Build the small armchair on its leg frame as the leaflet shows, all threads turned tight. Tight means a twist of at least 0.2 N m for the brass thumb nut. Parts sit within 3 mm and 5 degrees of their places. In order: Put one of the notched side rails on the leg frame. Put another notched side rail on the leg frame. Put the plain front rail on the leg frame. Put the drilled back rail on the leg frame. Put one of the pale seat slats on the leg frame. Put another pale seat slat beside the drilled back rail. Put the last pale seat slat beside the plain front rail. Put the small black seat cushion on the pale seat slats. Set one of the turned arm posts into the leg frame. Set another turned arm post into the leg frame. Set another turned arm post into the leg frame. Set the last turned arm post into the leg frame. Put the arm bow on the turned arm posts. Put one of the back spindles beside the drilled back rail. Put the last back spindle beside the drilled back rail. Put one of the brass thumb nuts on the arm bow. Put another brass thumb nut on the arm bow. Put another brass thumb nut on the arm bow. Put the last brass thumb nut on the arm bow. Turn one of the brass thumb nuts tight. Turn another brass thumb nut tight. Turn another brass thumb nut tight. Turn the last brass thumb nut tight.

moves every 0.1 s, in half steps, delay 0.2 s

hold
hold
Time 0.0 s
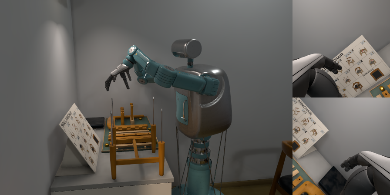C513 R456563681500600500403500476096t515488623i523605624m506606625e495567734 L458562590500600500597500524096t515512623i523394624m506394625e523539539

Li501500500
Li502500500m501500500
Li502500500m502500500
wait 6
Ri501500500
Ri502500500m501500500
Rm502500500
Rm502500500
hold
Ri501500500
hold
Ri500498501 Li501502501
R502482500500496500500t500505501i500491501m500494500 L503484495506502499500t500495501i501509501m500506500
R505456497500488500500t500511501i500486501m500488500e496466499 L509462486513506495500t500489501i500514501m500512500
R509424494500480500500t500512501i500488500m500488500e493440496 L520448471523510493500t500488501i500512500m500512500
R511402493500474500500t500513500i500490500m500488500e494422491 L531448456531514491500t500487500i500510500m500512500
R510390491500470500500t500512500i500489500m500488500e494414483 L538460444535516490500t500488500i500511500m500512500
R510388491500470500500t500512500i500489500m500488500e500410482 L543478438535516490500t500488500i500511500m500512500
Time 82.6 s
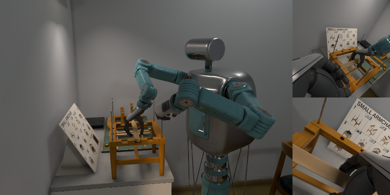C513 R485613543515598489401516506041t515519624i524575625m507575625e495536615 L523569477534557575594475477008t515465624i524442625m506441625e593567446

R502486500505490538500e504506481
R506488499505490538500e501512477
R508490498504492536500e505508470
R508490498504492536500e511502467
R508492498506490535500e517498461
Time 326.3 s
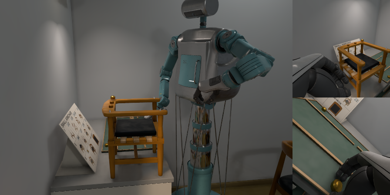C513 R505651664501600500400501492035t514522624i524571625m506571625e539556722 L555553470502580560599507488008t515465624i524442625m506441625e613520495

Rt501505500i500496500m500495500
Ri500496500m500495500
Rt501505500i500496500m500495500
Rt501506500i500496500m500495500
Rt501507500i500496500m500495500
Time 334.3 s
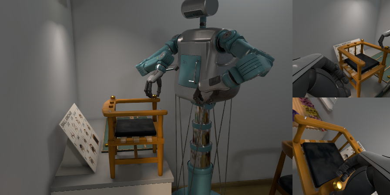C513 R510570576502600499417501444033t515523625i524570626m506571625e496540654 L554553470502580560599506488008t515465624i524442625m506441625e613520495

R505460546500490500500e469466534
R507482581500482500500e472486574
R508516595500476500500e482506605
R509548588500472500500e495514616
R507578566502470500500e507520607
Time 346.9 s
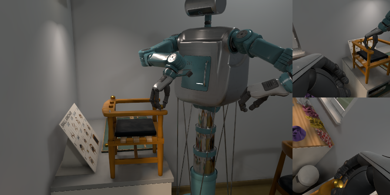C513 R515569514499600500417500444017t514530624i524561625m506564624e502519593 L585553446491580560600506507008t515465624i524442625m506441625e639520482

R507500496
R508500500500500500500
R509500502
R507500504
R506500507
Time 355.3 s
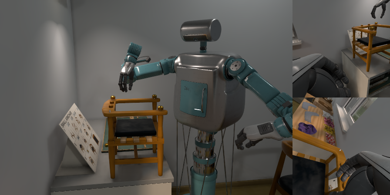C513 R473556559499600500454499411035t515522625i524571625m506572625e471549639 L585588446491580560600507507008t515465624i524442625m506441625e636564482

R426490579502480500500
R428506579502480500500
R433530573500478500500
R440554568500476500500
R450576557500476502500
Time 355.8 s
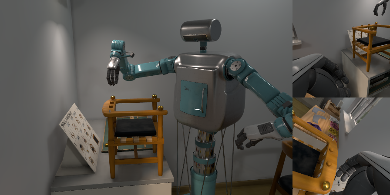C513 R453552580500600500470500405035t515522625i524571625m506572625e471548658 L585588446491580560600507507008t515465624i524442625m506441625e636564482

R461590544500478502500
R472600531502480500500
R481604525502482500500
R484608520500484502500
R488608517500486502500
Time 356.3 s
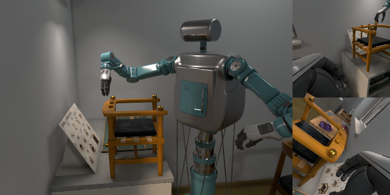C513 R441572593500600500490500401035t515522625i524571625m506572625e476555671 L585588446491580560600507507008t515465624i524442625m506441625e636564482

R489608515500486500500
R490608511500488500500
R493610506500490500500
R495610503500492500500
R496610499
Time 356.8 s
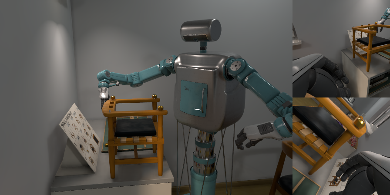C513 R438600598500600500503500400035t515522625i524571625m506572625e481564674 L585588446491580560600506507008t515465624i524442625m506441625e636564482

R497608497500498502500
R499608494
R501604494
R501588494
R501568496
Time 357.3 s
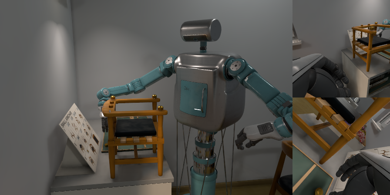C513 R437629598500600500507500400035t515522625i524571625m506572625e485575668 L585588446491580560600506507008t515465624i524442625m506441625e636564482

R499538496
hold
hold
R500498500
hold
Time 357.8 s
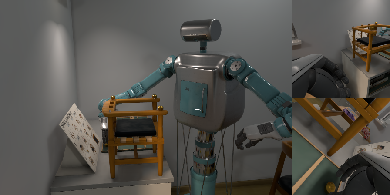C513 R437644596500600500507500400035t515522625i524571625m506572625e487580662 L585588446491580560600506507008t515465624i524442625m506441625e636564482

R502508500
R504520499
R504530501
R502532501502498500500
R500526500
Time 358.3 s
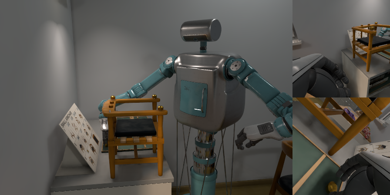C513 R437647596499600500507500400035t515522625i524571625m506572625e487581662 L585588446491580560600506507008t515465624i524442625m506441625e636564482

R500512498500500500500
R500502500
hold
Rt500506500i500496500m500495500
hold
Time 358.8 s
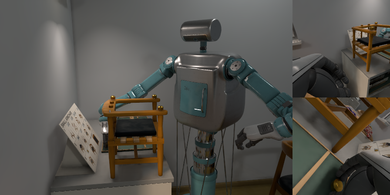C513 R437651597500600500508500400035t515522625i524571625m506572625e488582659 L585588446491580560600506507008t515465624i524442625m506441625e636564482

Rt500506500i500495500m500495500
Rt500505500i500495500m500495500
Rt500505500i500495500m500495500
Rt500502500i500495500m500495500
Rt500500499i500497500m500501500
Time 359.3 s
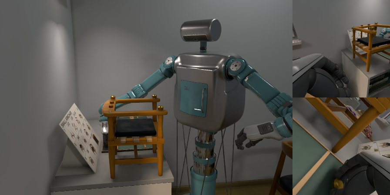C513 R437651597500600500508500400022t515528625i524565625m506565625e488582659 L585588446491580560600506507008t515465624i524442625m506441625e636564482

Rt500507498i500499499m500498499
Rt501513497i500498499m500496498
Rt501514497i499496499m500494498
Rt501509498i499496499
Rt500508498
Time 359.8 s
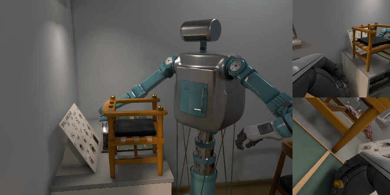C513 R437651597500600500508500400019t516531624i524564625m506565626e488582659 L585588446491580560600506507008t515465624i524442625m506441625e636564482

hold
hold
R500472502
R499440504
R497410507
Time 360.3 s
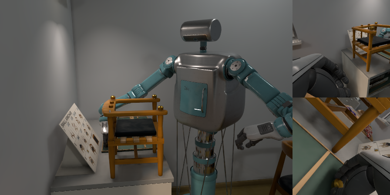C513 R438651597500600500508500400018t516530625i524563625m506564626e488582659 L585588446491580560600506507008t515465624i524442625m506441625e636564482

R500394508t501510497
R500386508t501511497i499496499
R499384506t501512496i499495498m500493497
R500384502t501513496
R500386498500502498500
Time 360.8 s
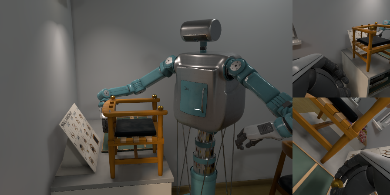C513 R437625598499600500508500400018t516531624i523563625m506564626e485575669 L585588446491580560600506507008t515465624i524442625m506441625e636564482

R502386491
R503386487500504500500m499493497
R504388481500504500500e477458489
R505388476500504500500
R505390470500506498500
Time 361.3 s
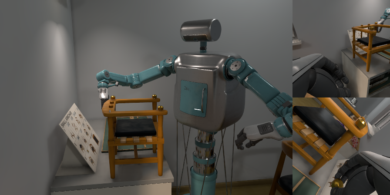C513 R438595597499600500505500400018t516531624i523563625m506564625e480565671 L585588446491580560600506507008t515465624i524442625m506441625e636564482

R506392464500506498500
R509398453500506500500
R513404441500508500500
R517420426500508500500
R520434411500508500500
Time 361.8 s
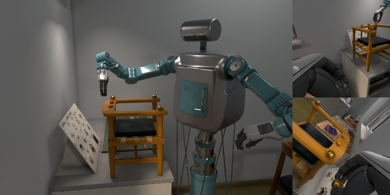C513 R440567587500600500500500400018t516531624i523563625m506564625e474554662 L585588446491580560600506507008t515465624i524442625m506441625e636563482

R521456398500508500500
R524472394500508500500
R526490391498508500500
R527500389498508500500
R527508389500506500500
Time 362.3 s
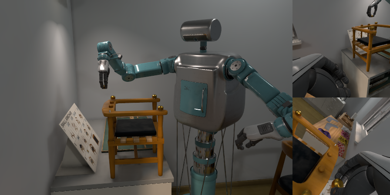C513 R445554562500600501493501400018t516531624i523563625m506564625e470546640 L585588446491580560600506507008t515465624i524442625m506441625e636563482

R525510389500506502500
R525512389499506502500
R525512389498508500500
R527512389498508500500
R526514391498506500500
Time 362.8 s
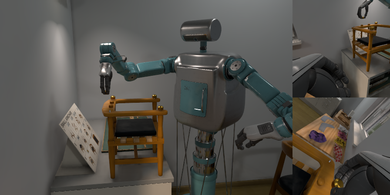C513 R452556533500600501487501401018t516531624i523563625m506564625e475542617 L585588446491580560600506507008t515465624i524442625m506441625e636563482

R521528413499504502500
R514542439499504502500
R505546468
R499540488
R500524498
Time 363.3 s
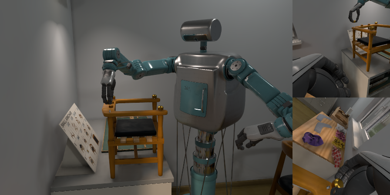C513 R458563511500600501482501402018t516531624i523563625m506564625e486537597 L585588446491580560600506507008t515465624i524442625m506441625e636563482

hold
R500500500
Rt500512496
hold
R502500500
R505504503
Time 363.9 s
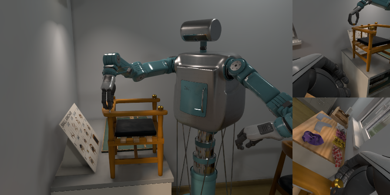C513 R458567510500600500482500402018t516531624i523563625m506564625e487540597 L585588446491580560600506507008t515465624i524442625m506441625e636563482

R505506503
hold
R500502500501500498500
R500504500
R500506500
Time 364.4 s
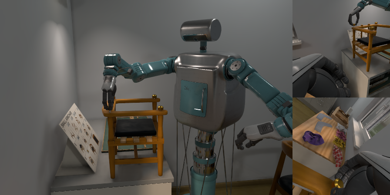C513 R458568510500600500482500402018t515531624i523563625m506564625e486541598 L585588446491580560600506507008t515465624i524442625m506441625e636563482

R500510500
R500508500
hold
hold
R496504501
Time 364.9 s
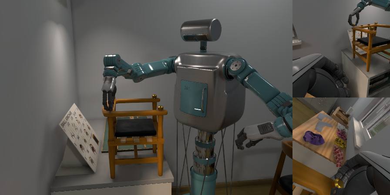C513 R459569510500600500482500402018t515531624i523563625m506564625e486541597 L585588446491580560600507507008t515465624i524442625m506441625e636563482

R494502499
R495502497
R501498494
R505498495
R507498496
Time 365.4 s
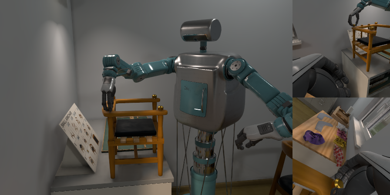C513 R458569510501600501482501402018t515530624i523562624m506563625e487541597 L585588446491580560600506507008t515465624i524442625m506441625e636563482

R506498499
R507498503
R505498505
R503500505
R501500506500500500500
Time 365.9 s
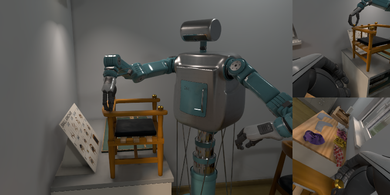C513 R459569510500600501481501402018t514530624i523562624m506564625e486541597 L585588446491580560600506507008t515465624i524442625m506441625e636563482

R497500505
R495500503
R494500501
R495500497
R497498495
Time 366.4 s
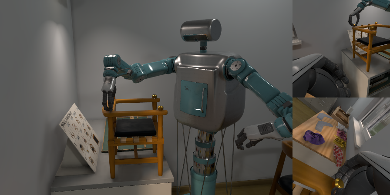C513 R458570511500600501482501402018t514531624i523563625m506565625e486542598 L585588446491580560600506507008t515465624i524442625m506441625e636563482

R500498498
R504500499
hold
R502502500
hold
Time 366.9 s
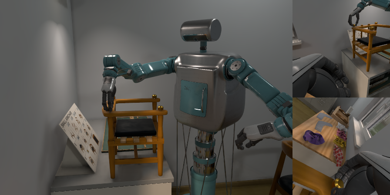C513 R458570510500600501481501402018t515531624i523563625m506564625e486541597 L585588446491580560600506507008t515465624i524442625m506441625e636563482

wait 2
R500502500
R500504500t501509498i500496499m500494498
Rt500503500i500499500m500498500
Rt500499500i500501500m500501500
R502500500i500502500
Rt500499500i500502500m500502500
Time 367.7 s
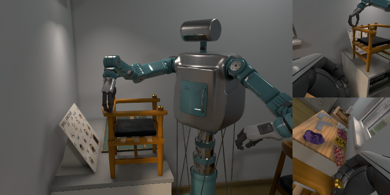C513 R458570510500600501481501402019t515530624i524563625m506564625e486542597 L585588446491580560600506507008t515465624i524442625m506441625e636563482

Rt500498500i500503500m500503500
Rt500495500i500505500m500505500
hold
Ri500503501
Rt500498500i500502501
hold
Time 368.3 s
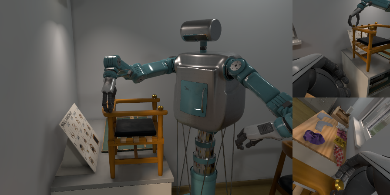C513 R459570510500600501481501402029t515525624i524568625m506570625e486542597 L585588446491580560600506507008t515465624i524442625m506441625e636563482

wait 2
R500498500
R500492500
R500474500
R503452503t501502500i500498500m500498500e496468501
R509434512500496500500t501504499i500497499
R517432527500492500500t500502500i500498500
